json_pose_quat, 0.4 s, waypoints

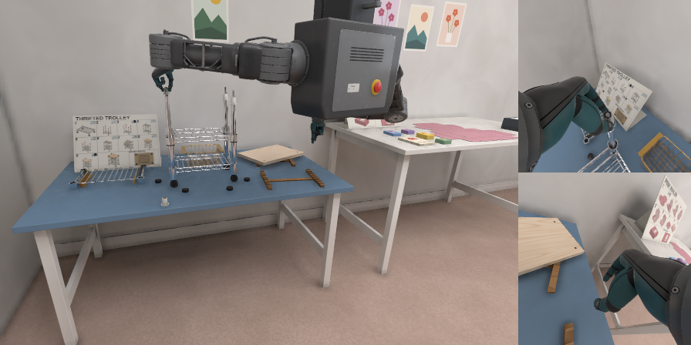R 428 -319 169, 6 2 -100, 56 -83 2, 25, tips 15 19 124, 15 75 126, 6 44 74, -10 40 66. L 727 361 424, 37 -24 -90, -54 -84 0, 9, tips 15 -29 125, 16 -60 126, 7 -45 63, -10 -44 55. Base. Camera -684 762 529, 78 -52 -34, -54 -84 2
{"right": {"position": [0.428, -0.319, 0.169], "rotation": [0.001, -0.956, -0.291, -0.029], "gripper": 0.025, "thumb": [0.015, 0.019, 0.124], "index": [0.015, 0.075, 0.126], "middle": [0.006, 0.044, 0.074], "ring": [-0.010, 0.040, 0.066]}, "left": {"position": [0.727, 0.361, 0.424], "rotation": [0.064, 0.936, -0.272, 0.215], "gripper": 0.009, "thumb": [0.015, -0.029, 0.125], "index": [0.016, -0.060, 0.126], "middle": [0.007, -0.045, 0.063], "ring": [-0.010, -0.044, 0.055]}, "base": [0.000, 0.000, 0.000]}

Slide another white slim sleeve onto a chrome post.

{"right": {"middle": [0.006, 0.044, 0.073], "ring": [-0.010, 0.040, 0.065]}, "left": {"position": [0.727, 0.361, 0.416], "rotation": [0.065, 0.936, -0.272, 0.214], "gripper": 0.000, "thumb": [0.016, -0.042, 0.121], "index": [0.018, -0.047, 0.122], "middle": [0.007, -0.045, 0.062]}}
